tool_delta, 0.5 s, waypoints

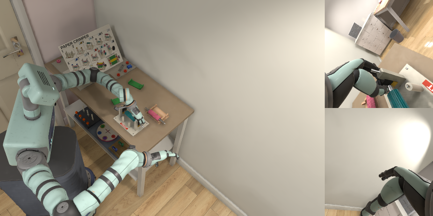R 115 1050 543, 46 88 13, 85 -48 24, 81, tips 13 -10 103, 18 89 104, 3 90 105. L -23 1285 917, 14 98 13, -75 2 67, 24, tips 13 -20 105, 21 -57 106, 5 -58 105. Base. Camera 1363, 7 78 62, 100 -9 0

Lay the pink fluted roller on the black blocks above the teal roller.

R500500500500500500500i500500500 L494500474500500499510t500505500i499493500m500494500 B500500500
